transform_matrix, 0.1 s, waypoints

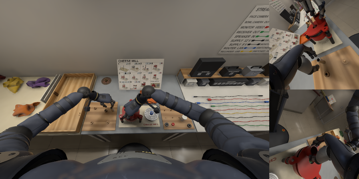R 350 24 1023, 12 12 -99, -60 80 3, 31, tips 15 23 125, 24 69 125, 6 69 126, -10 43 56, -22 42 51. L 442 201 963, 0 0 -100, -18 98 0, 29, tips 15 -24 124, 24 -69 125, 7 -69 125, -10 -40 66, -21 -39 60. Base. Head 0 54. Camera 123 -1 1625, 58 0 -81, 0 -100 0
right matrix: -0.791 -0.601 0.115 0.350 -0.589 0.799 0.121 0.024 -0.164 0.028 -0.986 1.023; gripper: 0.031; thumb: 0.015 0.023 0.125; index: 0.024 0.069 0.125; middle: 0.006 0.069 0.126; ring: -0.010 0.043 0.056; little: -0.022 0.042 0.051
left matrix: -0.983 -0.183 0.004 0.442 -0.183 0.983 0.000 0.201 -0.004 0.000 -1.000 0.963; gripper: 0.029; thumb: 0.015 -0.024 0.124; index: 0.024 -0.069 0.125; middle: 0.007 -0.069 0.125; ring: -0.010 -0.040 0.066; little: -0.021 -0.039 0.060
base: 0.000 0.000 0.000
head: 0.000 0.948

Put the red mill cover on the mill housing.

right matrix: -0.787 -0.608 0.104 0.350 -0.604 0.794 0.069 0.025 -0.125 -0.008 -0.992 1.013; gripper: 0.016; thumb: 0.016 0.044 0.119; index: 0.023 0.059 0.122; middle: 0.006 0.059 0.122; ring: -0.011 0.042 0.056; little: -0.021 0.040 0.052
left matrix: -0.983 -0.183 0.004 0.443 -0.183 0.983 0.000 0.201 -0.003 -0.001 -1.000 0.962; gripper: 0.030; ring: -0.010 -0.040 0.067; little: -0.021 -0.039 0.059
base: 0.000 0.000 0.001
head: -0.005 0.947
